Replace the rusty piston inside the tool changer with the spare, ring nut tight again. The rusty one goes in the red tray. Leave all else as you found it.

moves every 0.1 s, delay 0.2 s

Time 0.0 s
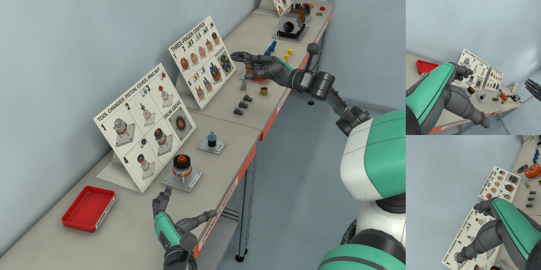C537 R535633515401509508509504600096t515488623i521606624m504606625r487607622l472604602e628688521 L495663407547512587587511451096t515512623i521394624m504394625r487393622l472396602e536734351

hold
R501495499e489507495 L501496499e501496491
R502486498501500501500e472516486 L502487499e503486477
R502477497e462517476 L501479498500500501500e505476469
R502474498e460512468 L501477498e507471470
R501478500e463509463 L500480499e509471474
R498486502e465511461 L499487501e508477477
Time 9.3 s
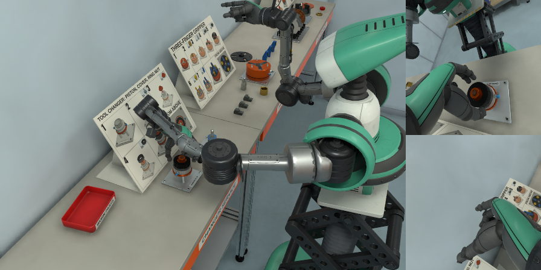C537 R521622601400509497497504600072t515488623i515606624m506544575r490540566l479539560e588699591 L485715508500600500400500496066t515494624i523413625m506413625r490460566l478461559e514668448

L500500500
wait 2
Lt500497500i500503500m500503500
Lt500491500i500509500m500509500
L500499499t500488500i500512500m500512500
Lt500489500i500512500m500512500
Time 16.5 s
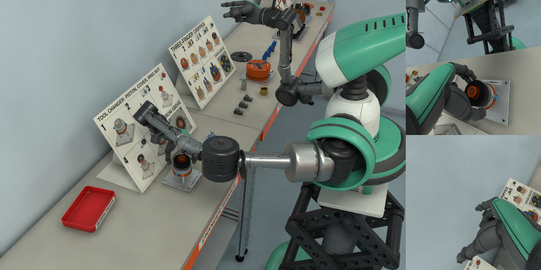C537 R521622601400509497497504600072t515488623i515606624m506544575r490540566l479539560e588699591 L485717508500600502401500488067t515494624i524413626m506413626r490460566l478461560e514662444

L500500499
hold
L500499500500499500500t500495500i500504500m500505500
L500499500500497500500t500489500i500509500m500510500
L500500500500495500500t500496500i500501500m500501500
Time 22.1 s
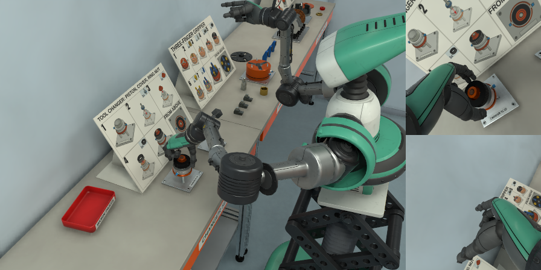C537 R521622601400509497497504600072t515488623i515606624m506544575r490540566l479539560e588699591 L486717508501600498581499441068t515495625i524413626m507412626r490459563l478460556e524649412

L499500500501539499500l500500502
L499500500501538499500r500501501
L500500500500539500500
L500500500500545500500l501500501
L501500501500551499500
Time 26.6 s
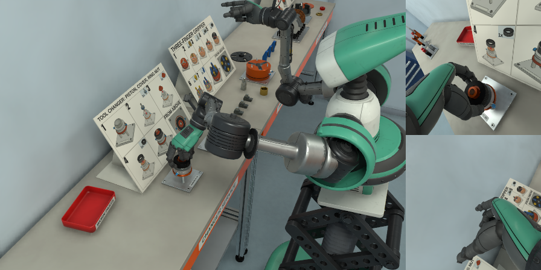C537 R521622601400509497497504600072t515488623i515606624m506544575r490540566l479539560e588699591 L486717508500600501575499566051t513486624i524421625m507420626r490457556l478458551e517642443

Lt504469493i498514498m499515496
Lt506459488i498519496m499520494
L500500500500500500500t506458487i498520496
Lt506457487i498521496m500521494
hold
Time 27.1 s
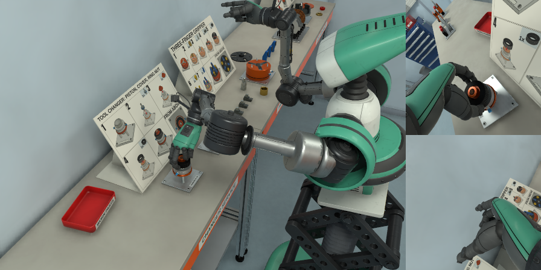C537 R521622601400509497497504600072t515488623i515606624m506544575r490540566l479539560e588699591 L486717508500600500555500583051t514486624i523421625m506420626r490457556l478458551e516644449

hold
hold
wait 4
L500499500500502500500t504473494i499513498m500513497
L500499500500504500500t501495500i500502500m500502500
L500498500499506500500t500501500i500499500m500499500
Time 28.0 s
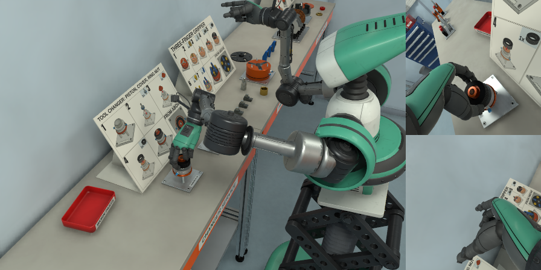C537 R521622601400509497497504600072t515488623i515606624m506544575r490540566l479539560e588699591 L486717508500600500555500583050t514486624i523421625m506420625r490457556l478458551e516644449

L500499500499510500500t499501500i500499500m500499500
L499499500500527500500t499501500i500498500m500498500
L500499500500545500500t499502500i500498500m500498500e504492465
L501499499500554500500t500507500i500493500m500493500r500501502l500501501
L501500499500556500500t500508500i500493500r500501504l501503503e509500449
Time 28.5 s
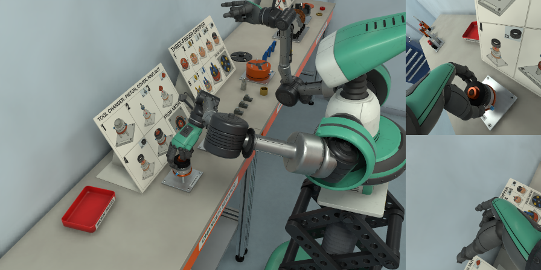C537 R521622601400509497497504600072t515488623i515606624m506544575r490540566l479539560e588699591 L485717508500600500578500562056t515489625i524418626m506418626r490457556l478458551e516643444

L500501499500556500500t501504500i500497500m500497500r500503505l500502505
L500500500500556500500t501500500r500501506l500501503e514508452
L500500500500554500500l500500502
L501500499500551500500t500498500r500499503l501500502
L501500499500546500500r500500502e510508477
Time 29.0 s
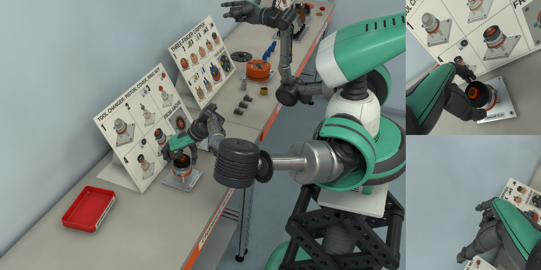C537 R521622601400509497497504600072t515488623i515606624m506544575r490540566l479539560e588699591 L485717508501600499594499466068t515495625i524413626m506412626r490460562l478461556e521644420

L500500499501542500500l500500502
L499499500501540500500r500501502l500500502
Re500499500 L499500500501539499500e498521496
L499500500500539499500
L500500499500541499500
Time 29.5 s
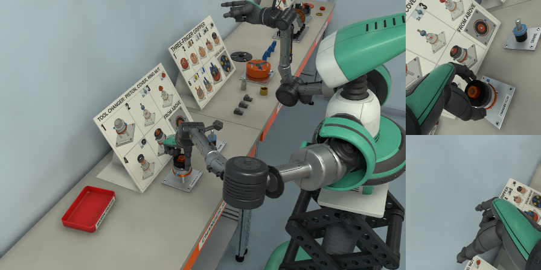C537 R521622601400509497497504600072t515488623i515606624m506544575r490540566l479539560e588699591 L486717508499600499540499408067t515494625i524413626m506412626r491460566l479461559e525648409

L500499500501546499500
L501500501500551499500
L501500501500554499500e481510542
L501500501500556499500
L500499501500556499500e485504555
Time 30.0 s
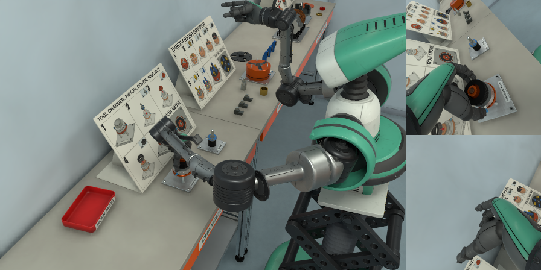C537 R521622601400509497497504600072t515488623i515606624m506544575r490540566l479539560e588699591 L485717507499600500459499409066t515494625i524413626m506412626r491460566l479461559e520658416

L501499501499556500500
L501499501499551500500
L501500500498542500500e498500543
L500499500498525500500
L500499499498510500500
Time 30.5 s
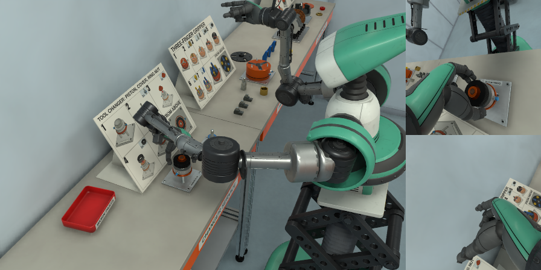C537 R521622601400509497497504600072t515488623i515606624m506544575r490540566l479539560e588699591 L485717508500600502401501483066t515494625i524413626m506412626r491460566l479461559e514661442

L500500499
hold
Lt500499500i500501500m500502500
L500500500500497501500t500493500i500507500m500508500
L501500500500495501500t500489500i500511500m500511500
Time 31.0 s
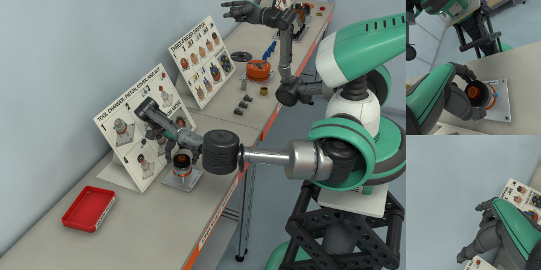C537 R521622601400509497497504600072t515488623i515606624m506544575r490540566l479539560e588699591 L485717508501600500400501499066t515494625i524413626m506413626r491460566l479461559e514660450

L501499499500494500500t500490500m500506500
L500499500500492500500t500501500i500500499m500501500
L499500500501475500500t502487498i499505499m500507497r500499499l500500499
L500500500501456500500t503471494i498514498m500515495r500500497l500500498e503498457
L500500498501446500500t504459488i498521496m499521493l501500497
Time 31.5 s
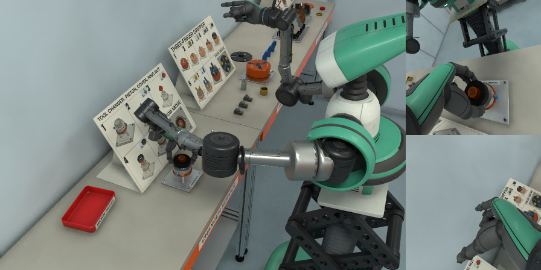C537 R521622601400509497497504600072t515488623i515606624m506544575r490540566l479539560e588699591 L486717508500600500401500485055t514489625i524419625m506419626r491460566l479461559e514660447

L500499498501444500500r500500497e511495445
L500499499501443500500t505459488i498523496m499523494r500500497l501499498
L500499499501443500500l500500498e518491452
L500499499502448501500t505463489i498521496m500521494r499500497l500500498
L500500499501453501500t504468492i498518497m501518495l500500498e515485473
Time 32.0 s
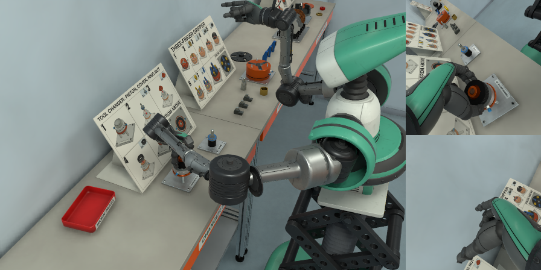C537 R521622601400509497497504600072t515488623i515606624m506544575r490540566l479539560e588699591 L485717508500600499458499409050t514486624i524420625m505421625r491460562l479460555e518659422

L500500499501457500500t503475495i498514498m501514496r500500497l500499498
Re500500501 L500499500501460500500t502480497i498511499m500512498r500499497l500499498e509483489
L501499500501461500500t502482498i498510499m500511498l500499498
L501500500500461501500t502482498i499510499m500510498e501499497
L501500500500459501500t502479497i499511499m500512497r500499499l500499499
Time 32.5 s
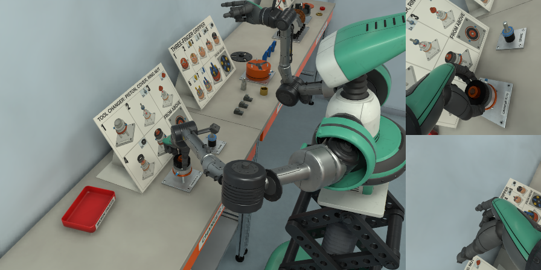C537 R521622601400509497497504600072t515488623i515606624m506544575r490540566l479539560e588699591 L486717508501600500537499407051t515487625i524420625m506421626r490460558l479460552e525651409

L500499500500455501500t503470493i499516497m500516495
L500499500500451501500t504462490i498520496m499520494r500498499
L500499501500447501500t505460489i498521496m499521494
L500498501500444501500t505461489i497520496m500520494
L500498501500443501500t505464490i498518496m500518494
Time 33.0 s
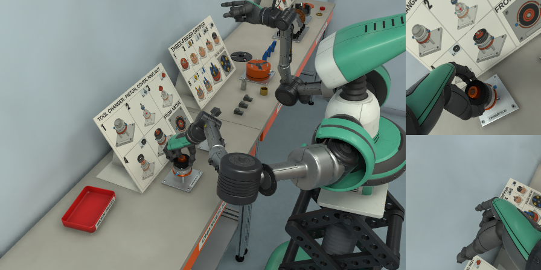C537 R521622601400509497497504600072t515488623i515606624m506544575r490540566l479539560e588699592 L486717507501600500593499464050t514486625i524421625m506421626r490458556l478458551e523650413

L500498501500443501500t504467492i498516497m500516495e487498554
L500498501500444501500t504471494i498514498m500514496
L500498501499449501500t504474495i498512498m500512497e494503546
L501498501499456500500t504477496i499511498m500511497e498498539
L500498501499472500500t504479497i499510499e501494524
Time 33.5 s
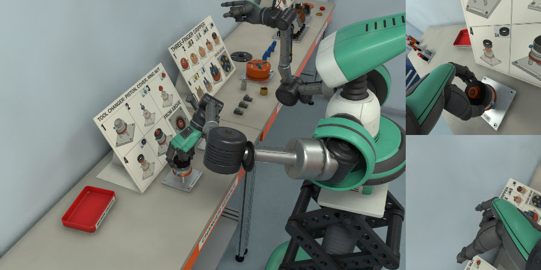C537 R521622601400509497497504600072t515488623i515606624m506544575r490540566l479539560e588698591 L486717507500600501579499561051t514487624i523421625m506422626r490457556l478458551e516649437

Lt503477496i499512498
L500498501500498500500t504472494i499515498m501515496
L500498501t505467492i499516497m501517495
L500500500t505465491i498518497m500518495
hold
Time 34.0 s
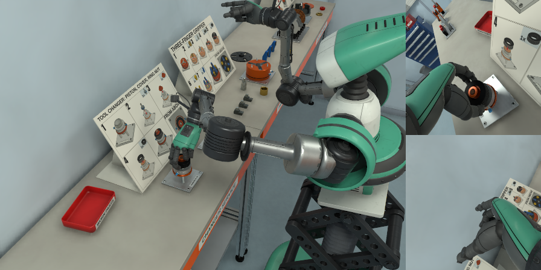C537 R521622601400509497497504600072t515488623i515606624m506544575r490540566l479539560e588699591 L486717507500600501555499584051t514487624i524421625m506421626r490457556l478458551e515648448

hold
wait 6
L500499500500502500500t503480497i499510499m500510498
L499498501500505500500t500498500i500501500m500501500
L499498501500506500500t500501500i500499500m500499500
L500498501500510501500t500501500i500499500m500499500
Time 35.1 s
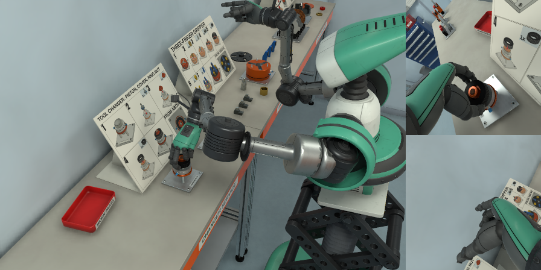C537 R521622601400509497497504600072t515488623i515606624m506544575r490540566l479539560e588699591 L486717507500600500556499583051t515487624i524421625m506421626r490457556l478458551e515648447

L500499500500527501500t500501500i500498500m500498500
L499499500499545500500t500502500i500498500m500498500e504491466
L500499499499554500500t500508500i500493500m501493500r500502502l500501501
L501500499500556500500i500494500r500502506l501502505
L501501499500556500500t500503500i500497500m501496500r500500505l500501504e513505448
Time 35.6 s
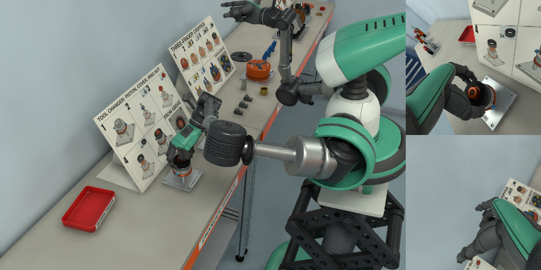C537 R521622601400509497497504600072t515488623i515606624m506544575r490540566l479539560e588699591 L485716508500600500584500554057t515490625i524418626m505418626r490457556l478458551e516646439

L500500499500556500500t500499500m500500499r500501503l500501503
L500500500500554500500r500500502l500500502
L500500499500552500500r499500503e515509468
L500500499500547499500t500499500r499499503l500500502
L500499499501542499500r500500502
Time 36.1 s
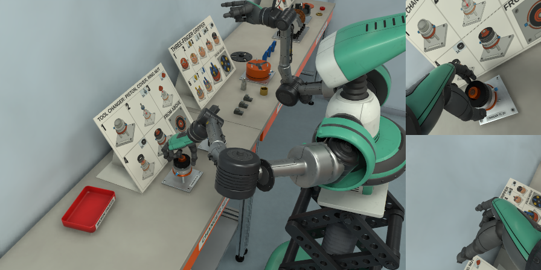C537 R521622601400509497497504600072t515488623i515606624m506544575r490540566l479539560e588699591 L486716508500600499590499457067t515495625i524413626m506413625r490459562l478460556e522649414

L500501499501540499500r500500502l500500502
L499500500501539500500
L499500501501539500500r500501501l501500501e494516506
L500500500500541499500e490524512
L500500500500546499500l501501501
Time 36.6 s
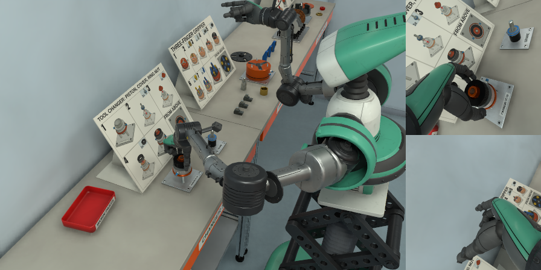C537 R521622601400509497497504600072t515488623i515606624m506544575r490540566l479539560e589699591 L486716507500600499532499405066t515494625i524413626m506413625r490459565l478460559e525653408

L500500500500551499500
L501500501500555499500
L501500501499556499500e483504550
L501499500499557500500
L500499500499556500500e490497557
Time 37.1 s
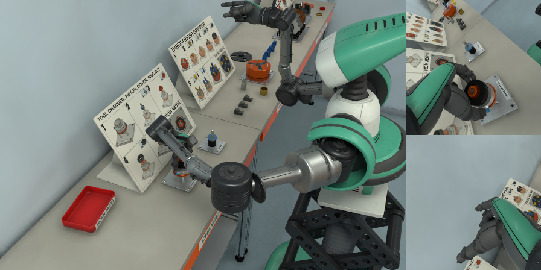C537 R521622601400509497497504600072t515488623i515606624m506544575r490540566l479539560e588699591 L485716508500600500448500415066t515494625i524413626m506413625r490460566l479461560e518662421

L501499500499550500500
L501498500498540500500
L500499500498524500500
hold
hold
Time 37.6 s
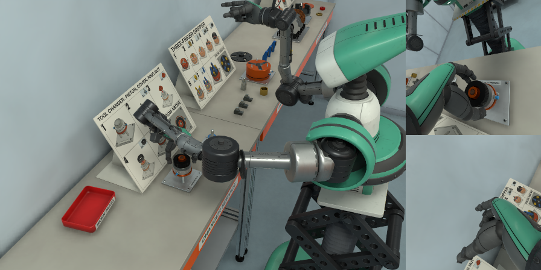C537 R521622601400509497497504600072t515488623i515606624m506544575r490540566l479539560e588699591 L486716508500600501400500491066t515494625i524413626m506413625r490460566l479461560e513662446

L500500499
Lt500498500i500502500m500503500
L500500500500498500500t500492500i500507500m500508500e501496498
L500500500500495500500t500489500i500511500m500511500
L500499500500494500500i500504500m500504500r500500499l500500499
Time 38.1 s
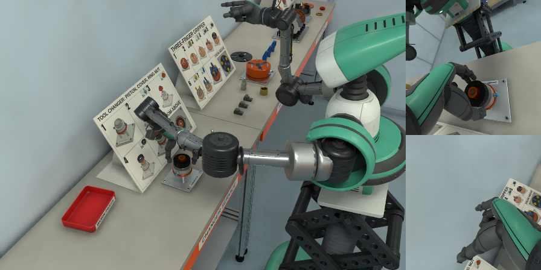C537 R521622601400509497497504600072t515488623i515606624m506544575r490540566l479539560e588699591 L485716508500600500400500498065t515494625i524413626m506414625r490460566l479461560e514662449

L500500499500490500500t501478497i499509499m500510498r500500497l500500498
L500500500500473501500t504463490i498515497m500516495l501500497
L500500500500455501500t505461489i498518497m500519495r500500497e503500455
L500500499501446500500t504459487i498522496m499522494r500500497l501499497
L501500499501444500500r500500497e513496443
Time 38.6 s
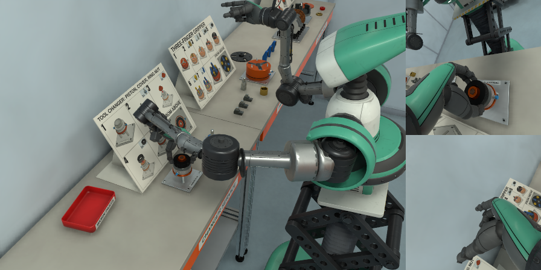C537 R521622601400509497497504600072t515488623i515606624m506544575r490540566l479539560e588699591 L485716508500600500403499476051t515486624i524420625m506420625r490460564l479461558e514661443

L500500499501443500500t504461488r500500497l500500498
L500500500501444500500t503465490i498519497m500520495r500499497l500500498
L500500500501448501500t503470492i498516497m500516496l500500498e518489462
L500500500501452501500t502474494i498513498m500514497r500499498l500499498
L500500500501456501500t502477496i499511499m500512498r500499498
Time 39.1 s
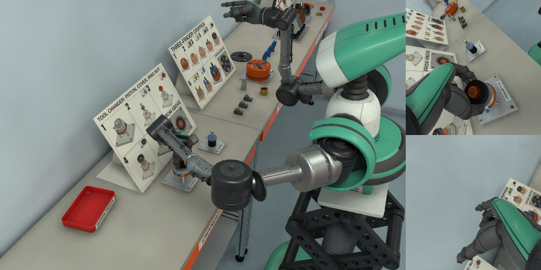C537 R521622601400509497497504600072t515488623i515606624m506544575r490540566l479539560e588699591 L486716508500600499469499405050t515485625i524420625m506420625r490460559l479461554e520660416

L500500500501458500500t502479497l500499499
L500500500501459500500t502478496r500499499l500499499
L500500500500458500500t502476496m500513497r499499499
L500500500500456500500t502470494i498514498m500515496r499499499l500499499
L499500500501454501500t503464490i498518496m500519494r500499499
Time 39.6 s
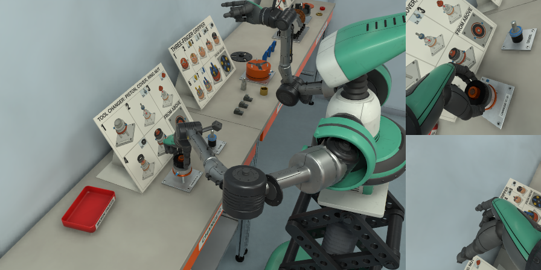C537 R521622601400509497497504600072t515488623i515606624m506544575r490540566l479539560e588699591 L486716508500600500548500412051t515486624i524420626m506420625r490459557l478459552e525654407

L499499500500449501500t503462489i498519496m500520494e486491530
L499499500500445500500
L499499501500443500500t504463490m499519495e483491548
L500499501500443500500t504464491i498517497m499518495
L500499500499443500500t503468492i498515498m500516496e488498554
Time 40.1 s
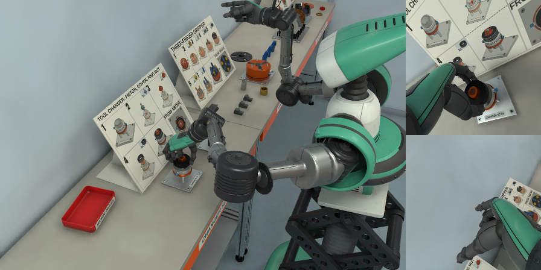C537 R521622601400509497497504600072t515488623i515606624m506544575r490540566l479539560e588699591 L486716508501600501598499482050t515486624i524421625m507421625r490457556l478458551e520651418

L500499500499445500500t503472494i498512499m500513497
L501499501499452500500t502476496i498510499m500511498e496499544
L501499500499462499500t502478497i499509499m500510498e501489534
L501495500499479499500t502479497
L501493500t502477496m500511497
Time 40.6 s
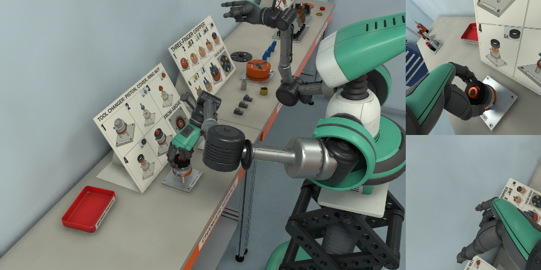C537 R521622601400509497497504600072t515488623i515606624m506544575r490540566l479539560e588699591 L486716508499600501569500572051t515487625i523421626m506421625r490457556l478458551e515650443

Lt503471494i499513498m500514496
Lt503465491i498516497m500517495
Lt503461489i498518496m500519494
hold
Lt503463490i498518497
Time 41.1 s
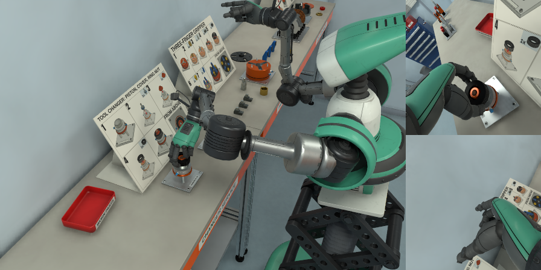C537 R521622601400509497497504600072t515488623i515606624m506544575r490540566l479539560e589699591 L486715507500600500555500584051t516487625i524421625m506421625r490457556l478458551e515647448

Lt502464490i498517497m500518495
Lt502467492i498516498m500516496
L501499500t501471493i499514498m500514496
Lt501474494i499513498m500513496
Lt501475495i499512498
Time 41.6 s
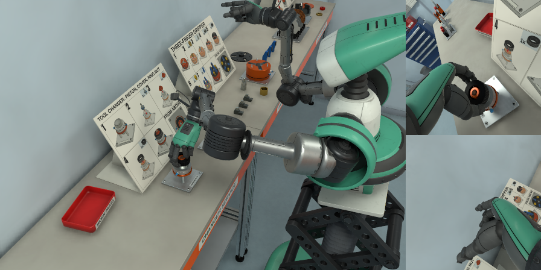C537 R521622601400509497497504600072t515488623i515606624m506544575r490540566l479539560e589699591 L486715508500600500555500584051t516486625i524420625m506421625r490457556l478458551e515647448

L500499500m500513497
Rt500501500i500499500 Lt501472494i498513498
R499506494501499499500t500506502i500494502 L500491500500504500500m500514496
R496514486501497497500t500511501i500489501 L500479500500511500500t502470493i498514498m500515496
R494522476502494495500t500515501i500485501 L498471494500523500500t502468493i498515498m500516496
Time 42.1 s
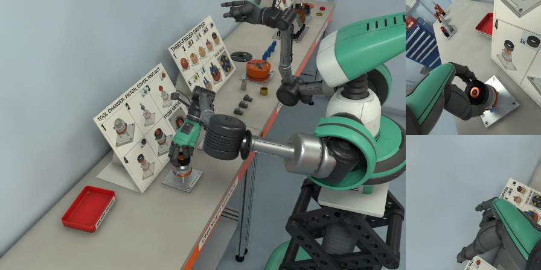C537 R521622601400509497497504600070t515489623i515604624m506544575r490540566l479539560e589699591 L486714508500600500555500583051t515486624i524420625m506421625r490457556l478458551e515647448

R492529468503492494500i500488500 L495469486500535500500e509482456
R490533463503491493500t500510500i500489500 L490478472500535500500
R490534462503491493500t500512500i500488500 L484493457500527500500t502469493
R489534462503491493500t500512500i500489500e510515493 L480502449500521500500
R489535463504491492500t500510500i500489500 L479505447500519500500
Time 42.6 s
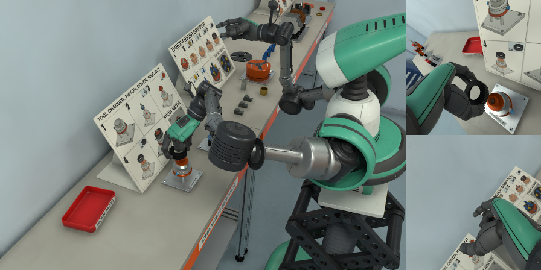C537 R517637586403520485485500599042t515507625i515584626m506544575r490540566l479539560e591706587 L483702499500600500588500547051t515486624i523420625m506421625r490457556l478458551e519641431

R490535464504491492500t500509500i500495500 L480507448500519500500
R491535464503491493500t500499500 L481512450500519500500e530522451
R490535464503491493500t501510498i501486497m500500498r500500498l500501499 L484525459499515500500
R489534464503491492500t500502500i500498500m500499500r500500499l500501500 L489539471499511501500
R489535464503491492500t500511498i500491498m500500499l500500499e504507493 L494549483500506500500
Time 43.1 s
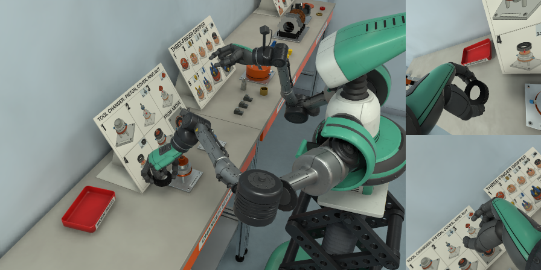C537 R511656565410533472469497595025t515519625i516573626m506544574r490540566l479539560e596714583 L471707472500600501599500514051t515486624i523420625m506421625r490457556l478458551e532651400

R489535464503491492500t499498500i499506501m500500501r500500501l500500501 L497552494500502500500
R490535464503491493500 L499544499
R490534464503491493500 L501533501
R490534463503491493500 L501520501
R489534463504491493500e497500496 L500512500
